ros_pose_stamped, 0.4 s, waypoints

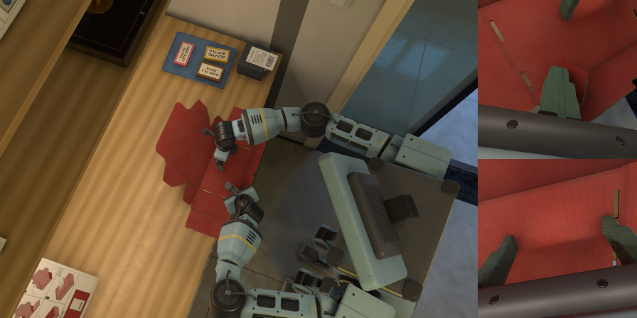R 609 -95 15, -8 -1 -100, 15 -99 0, 99. L 515 19 53, 44 -40 -80, -55 -83 11, 0. Base. Camera 392 440 1591, 10 -33 -94, -88 -47 7
right_pose: {position: {x: 0.6091, y: -0.0954, z: 0.0155}, orientation: {x: 0.996, y: 0.075, z: -0.038, w: 0.003}}
right_gripper: {position: 0.0986}
left_pose: {position: {x: 0.5148, y: 0.0194, z: 0.0529}, orientation: {x: 0.913, y: -0.258, z: 0.283, w: 0.139}}
left_gripper: {position: 0.0000}
base: {forward: 0.0000, left: 0.0000, turn_left: 0.000}

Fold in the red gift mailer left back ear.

right_pose: {position: {x: 0.6071, y: -0.0965, z: 0.0069}, orientation: {x: 0.996, y: 0.078, z: -0.044, w: 0.006}}
right_gripper: {position: 0.0990}
left_pose: {position: {x: 0.5223, y: 0.1015, z: 0.0628}, orientation: {x: 0.905, y: -0.291, z: 0.290, w: 0.108}}
left_gripper: {position: 0.0003}
base: {forward: -0.0001, left: 0.0000, turn_left: 0.000}
